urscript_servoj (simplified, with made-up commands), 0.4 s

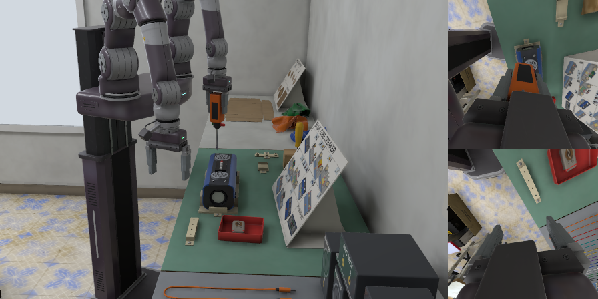R joints 33 15 45 100 0 20 -123, 330 -361 210, 0 0 -100, 100 1 0, 94. L joints -23 6 23 136 -6 14 118, 269 106 275, 0 3 -100, 100 -1 0, 46. Torso joints 850. Base. Camera 941 -1402 697, -37 87 -33, 92 40 1
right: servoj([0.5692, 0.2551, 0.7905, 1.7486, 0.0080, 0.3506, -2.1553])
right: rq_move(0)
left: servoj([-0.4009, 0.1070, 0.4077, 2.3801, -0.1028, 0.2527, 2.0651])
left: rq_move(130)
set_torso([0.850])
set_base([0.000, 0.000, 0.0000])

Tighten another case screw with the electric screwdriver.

left: servoj([-0.4096, 0.1311, 0.4109, 2.3549, -0.1035, 0.2507, 2.0746])
left: rq_move(157)
